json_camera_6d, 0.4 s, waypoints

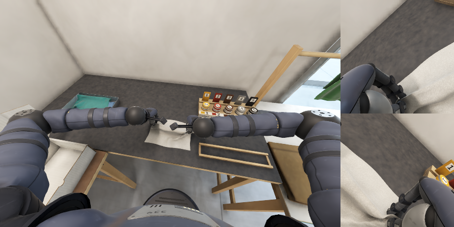R 101 89 610, 0 63 78, 2 -78 63, 0, tips 15 36 125, 24 50 126, 8 51 126, -10 43 56, -22 42 51. L -91 54 639, 1 63 78, -22 76 -61, 0, tips 16 -41 123, 23 -55 125, 6 -53 124, -10 -43 56, -22 -42 51. Base. Head 5 50. Camera 1436, 0 -64 -77
{"right": {"position": [0.101, 0.089, 0.610], "rotation": [-1.000, -0.021, 0.013, 0.025, -0.779, 0.626], "gripper": 0.000, "thumb": [0.015, 0.036, 0.125], "index": [0.024, 0.050, 0.126], "middle": [0.008, 0.051, 0.126], "ring": [-0.010, 0.043, 0.056], "little": [-0.022, 0.042, 0.051]}, "left": {"position": [-0.091, 0.054, 0.639], "rotation": [0.976, 0.166, -0.140, -0.217, 0.762, -0.610], "gripper": 0.000, "thumb": [0.016, -0.041, 0.123], "index": [0.023, -0.055, 0.125], "middle": [0.006, -0.053, 0.124], "ring": [-0.010, -0.043, 0.056], "little": [-0.022, -0.042, 0.051]}, "base": [0.000, 0.000, 0.000], "head": [0.086, 0.871]}

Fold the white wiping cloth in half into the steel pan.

{"right": {"position": [0.101, 0.089, 0.611], "rotation": [-1.000, -0.021, 0.013, 0.025, -0.779, 0.626], "gripper": 0.000, "thumb": [0.017, 0.059, 0.116], "index": [0.020, 0.037, 0.121], "middle": [0.005, 0.040, 0.120], "ring": [-0.010, 0.043, 0.056], "little": [-0.021, 0.042, 0.051]}, "left": {"position": [-0.088, 0.052, 0.651], "rotation": [0.976, 0.166, -0.140, -0.217, 0.762, -0.610], "gripper": 0.000, "thumb": [0.017, -0.055, 0.117], "index": [0.022, -0.046, 0.122], "middle": [0.005, -0.047, 0.121], "ring": [-0.010, -0.043, 0.056], "little": [-0.021, -0.042, 0.051]}, "base": [0.000, 0.000, 0.000], "head": [0.088, 0.872]}
